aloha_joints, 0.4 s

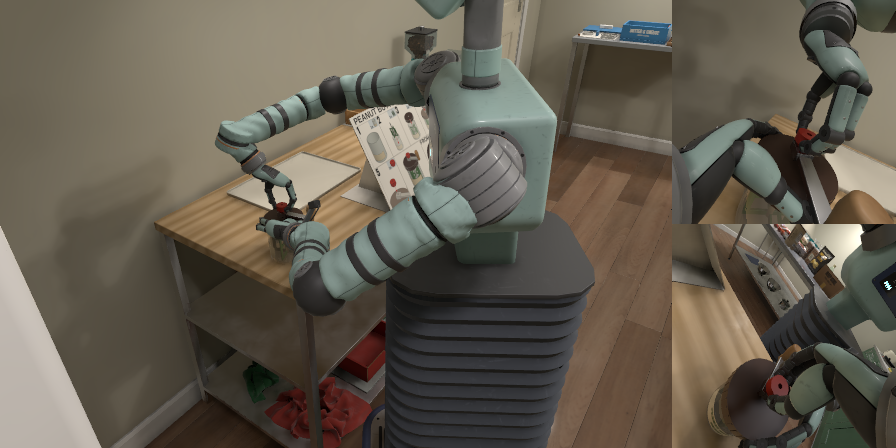R joints 65 47 -65 79 154 -129 -75, 427 -208 148, 0 0 -100, -97 23 0, 19, tips 11 24 104, 20 56 105, 5 55 105. L joints 54 12 -84 81 141 37 -22, 426 -201 104, 0 -93 -37, -100 0 -1, 81, tips 13 17 100, 18 -92 102, 4 -92 104. Torso joints 317. Base. Camera 185 883 779, 8 -84 -53, -100 -7 -4
[0.947, 0.211, -1.469, 1.416, 2.452, 0.650, -0.388, 1.00, 0.013, 0.017, 0.100, 0.018, -0.092, 0.102, 0.004, -0.092, 0.104, 1.134, 0.820, -1.135, 1.370, 2.693, -2.258, -1.316, 0.24, 0.011, 0.024, 0.104, 0.020, 0.056, 0.105, 0.005, 0.055, 0.105, 0.317, 0.000, 0.000, 0.000]

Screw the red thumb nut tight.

[0.952, 0.211, -1.472, 1.416, 2.468, 0.649, -0.387, 1.00, 0.012, 0.011, 0.101, 0.016, -0.079, 0.105, 0.004, -0.083, 0.106, 0.947, 0.994, -0.967, 1.555, 2.451, -1.688, -0.983, 0.04, 0.015, 0.045, 0.096, 0.019, 0.043, 0.101, 0.004, 0.044, 0.101, 0.317, 0.000, 0.000, 0.000]
